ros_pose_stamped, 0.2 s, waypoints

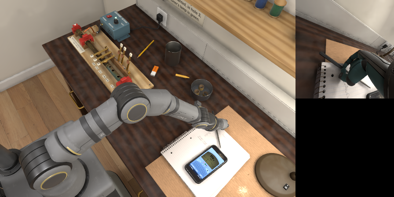R 657 -124 -2, 15 15 -98, 80 -60 3, 0, tips 15 32 90, 16 44 92, 5 38 52. Base. Camera 157 -303 884, 33 45 -83, 80 -60 0
pose: {position: {x: 0.6573, y: -0.1238, z: -0.0019}, orientation: {x: -0.890, y: -0.443, z: -0.100, w: 0.035}}
gripper: {position: 0.0000}
thumb: {thumb_x: 0.0145, thumb_y: 0.0318, thumb_z: 0.0899}
index: {index_x: 0.0159, index_y: 0.0438, index_z: 0.0917}
middle: {middle_x: 0.0054, middle_y: 0.0378, middle_z: 0.0524}
base: {forward: 0.0000, left: 0.0000, turn_left: 0.000}

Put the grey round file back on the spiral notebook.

pose: {position: {x: 0.6571, y: -0.1235, z: -0.0045}, orientation: {x: -0.890, y: -0.443, z: -0.100, w: 0.035}}
gripper: {position: 0.0001}
thumb: {thumb_x: 0.0146, thumb_y: 0.0381, thumb_z: 0.0860}
index: {index_x: 0.0169, index_y: 0.0375, index_z: 0.0875}
middle: {middle_x: 0.0054, middle_y: 0.0379, middle_z: 0.0523}
